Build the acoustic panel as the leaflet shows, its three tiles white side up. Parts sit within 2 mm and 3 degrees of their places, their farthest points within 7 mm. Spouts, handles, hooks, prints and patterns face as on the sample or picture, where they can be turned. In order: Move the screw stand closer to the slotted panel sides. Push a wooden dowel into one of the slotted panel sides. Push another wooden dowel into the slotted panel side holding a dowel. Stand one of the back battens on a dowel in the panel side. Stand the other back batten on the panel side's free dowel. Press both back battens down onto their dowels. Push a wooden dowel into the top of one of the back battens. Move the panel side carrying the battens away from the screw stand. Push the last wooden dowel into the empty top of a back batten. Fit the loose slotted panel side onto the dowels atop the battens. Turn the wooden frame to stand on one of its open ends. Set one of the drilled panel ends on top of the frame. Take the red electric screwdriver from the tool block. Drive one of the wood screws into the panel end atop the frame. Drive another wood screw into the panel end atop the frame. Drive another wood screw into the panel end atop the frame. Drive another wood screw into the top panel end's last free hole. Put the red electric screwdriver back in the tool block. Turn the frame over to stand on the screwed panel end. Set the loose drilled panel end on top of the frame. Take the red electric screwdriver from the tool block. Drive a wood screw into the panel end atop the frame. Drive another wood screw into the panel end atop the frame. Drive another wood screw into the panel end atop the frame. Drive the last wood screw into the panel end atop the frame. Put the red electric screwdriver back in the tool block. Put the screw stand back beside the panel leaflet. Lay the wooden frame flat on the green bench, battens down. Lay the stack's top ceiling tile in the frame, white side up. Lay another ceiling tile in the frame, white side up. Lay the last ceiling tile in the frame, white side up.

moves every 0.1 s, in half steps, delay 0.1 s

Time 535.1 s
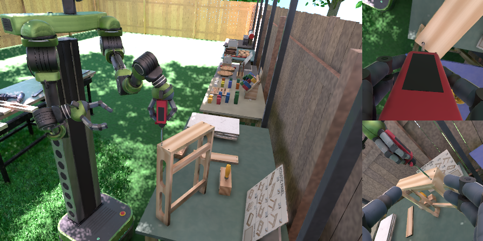C528 R429620474598520494483560422055t500464645i512535646m488535646e346670528 L486619480500600499599500487035t500526643i512474646m488474646e437609548

L499534502
hold
L499534502
L499534502
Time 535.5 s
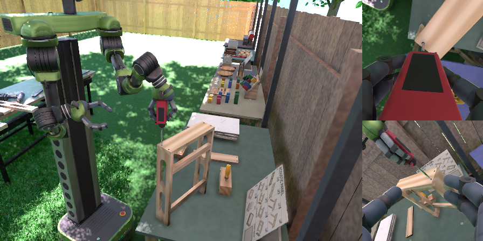C528 R429620474598520494483560422055t500464645i512535646m488535646e346670528 L486619480500600500599500487035t500526643i512474646m488474646e437609548

L499534502
L499536502
hold
hold
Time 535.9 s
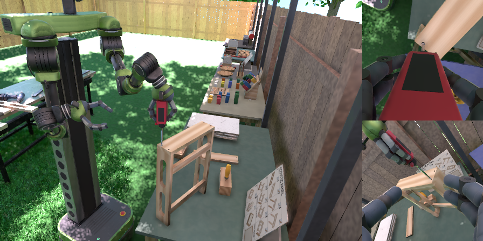C528 R429620474598520494483560422055t500464645i512535646m488535646e346670528 L486620480500600500599500487035t500525643i512474646m488474646e437609548

L499536502
hold
L501536503
hold
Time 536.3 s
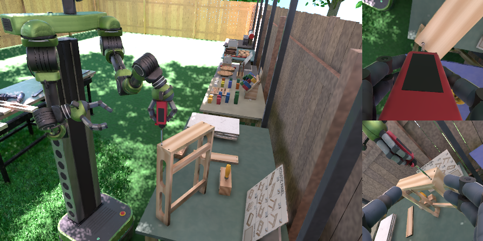C528 R429620474598520494483560422055t500464645i512535646m488535646e346670528 L486620480500600500599500487035t500525643i512474646m488474645e437610548

L499536502
L499536502
L499538502
hold
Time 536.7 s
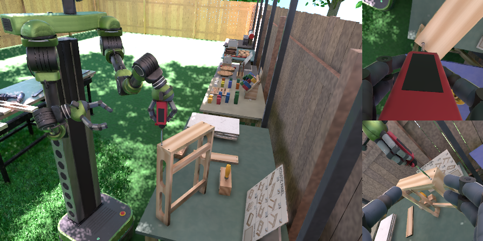C528 R429620474598520494483560422055t500464645i512535646m488535646e346670528 L487620480500600499599500487035t500525643i512474646m488474645e437610548

hold
L499538502
L499538502
L499538502
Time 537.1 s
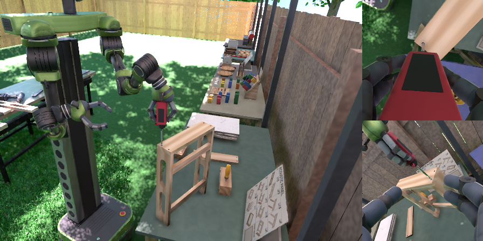C528 R429620474598520494483560422055t500464645i512535646m488535646e346670528 L486621480500600499599500487035t500525643i512474646m488474645e437610548

L499538502
L499540502
hold
hold
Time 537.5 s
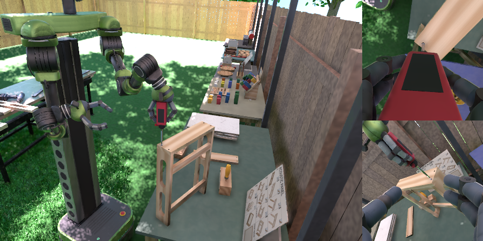C528 R429620474598520494483560422055t500464645i512535646m488535646e346670528 L486621480500600499599500487035t500526643i512474646m488474645e437610548

L501540503
hold
L501540503
hold
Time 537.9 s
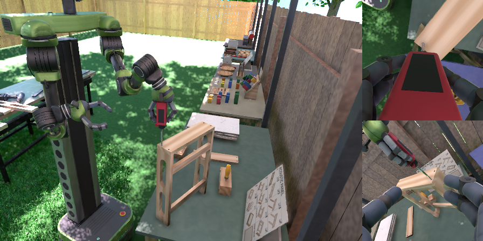C528 R429620474598520494483560422055t500464645i512535646m488535646e346670528 L486621480500600499599500487035t500525643i512473646m488474645e437611548

L500540500
hold
hold
hold
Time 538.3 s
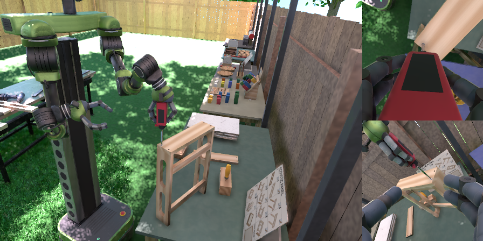C528 R429620474598520494483560422055t500464645i512535646m488535646e346670528 L486622480500600499599500487035t500525643i512473646m488474645e437611548

hold
hold
hold
hold
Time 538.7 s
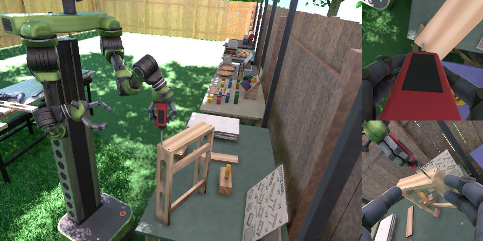C528 R429620474598520494483560422055t500464645i512535646m488535646e346670528 L486622480500600499599500487035t500525643i512473646m488474645e437611548

hold
L499536502
hold
L499536502
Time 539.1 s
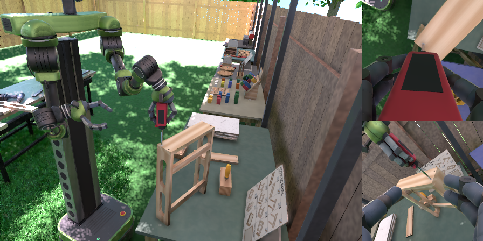C528 R429620474598520494483560422055t500464645i512535646m488535646e346670528 L486622480500600500599500487035t500525643i512473646m488474645e437611548

hold
L499536502
L499538502
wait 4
L499518502
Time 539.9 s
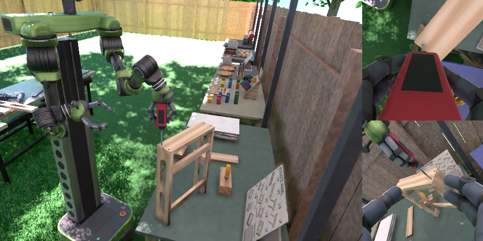C528 R429620474598520494483560422055t500464645i512535646m488535646e346670528 L486622480500600499599500488035t500525643i512473646m488474645e437611548

L499494502
L499468502
L500444504
L498426516501502498500
L496426537500498494500
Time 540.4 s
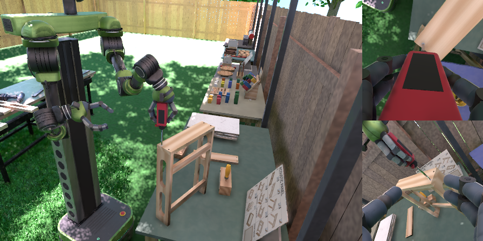C528 R430620473598520494483560422055t500464645i512535646m488535646e346670528 L487619479499600501599501486035t500525643i512474646m488474646e437608547

L496458572502490484500
L500496604505484478500
L508530629506480474500
L511550641509478473500
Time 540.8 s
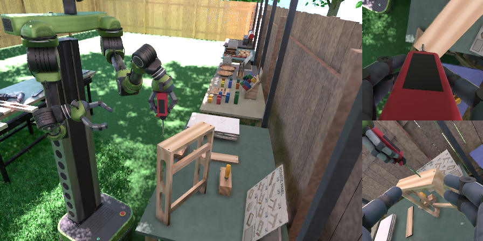C528 R429620473598520494483560422055t500464645i512535646m488535646e346670528 L487613489506600502599494491035t500525643i512474646m488474646e436616550

L511560645508476475500
L511564647508476475500
L511568647507478479500
L511570647506478481500
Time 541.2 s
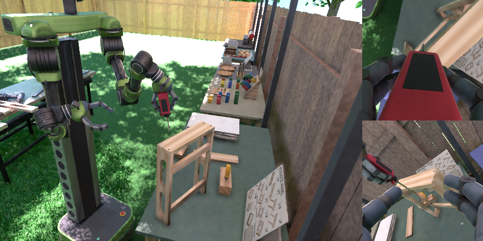C528 R429620473598520495483560422055t500464645i512535646m488535646e346670528 L489621510519598507598481502035t500525643i512474646m488474646e433634561

L513572646505480483500
L515574642504480484500
L517578641505482487500
L516580639504482491500
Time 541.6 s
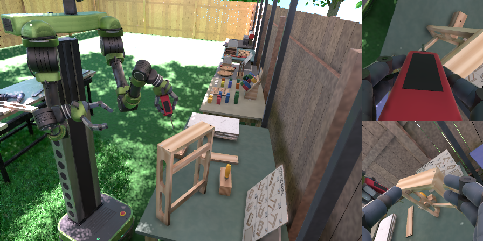C528 R429620473598520495483560422055t500464645i512535646m488535646e346670528 L492634534528595511595471513035t500525643i512474646m488474646e429649576

L516580639503484493500
L517580637500484494500
L516582634500486496500
L517584632499486497500
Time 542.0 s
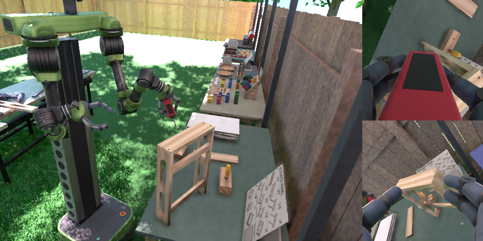C528 R429620473598520495483560422055t500464645i512535646m488535646e346670528 L495645551530594514593468519035t500525643i512474646m488474646e424659592

L517586632498488499500
L519588631497488501500
L520590629497488503500
L521590628496490505500
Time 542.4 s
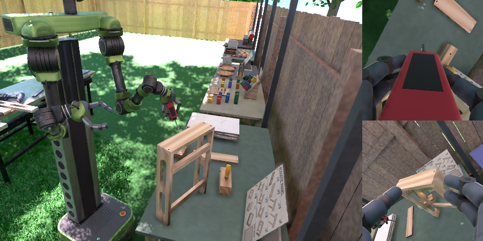C528 R429620473598520495483560422055t500464645i512535646m488535646e346670528 L498658571529595515591468525035t500525643i512474646m488474646e417666608

L520592625495490507500
L521594623494492508500
L521596621494492510500
L522600619493492512500
